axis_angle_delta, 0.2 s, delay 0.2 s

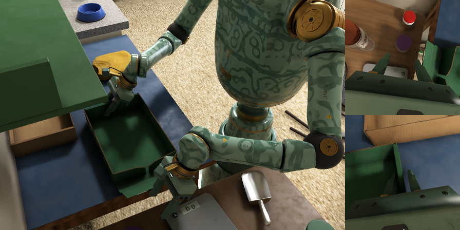R 547 -157 30, 65 -6 -75, 0 -100 8, 29. L 537 316 73, 51 0 -86, 0 -100 0, 65. Base. Camera 726 806 879, -31 -66 -68, -90 43 -1

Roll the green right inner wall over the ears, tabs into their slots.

right position: 0.2 -0.2 -0.8; rotation: -0.16 -0.97 -0.17 2.2
left position: 0.1 0.0 -0.3; rotation: -0.31 0.65 0.70 0.3
base: 0.0 0.0 0.0
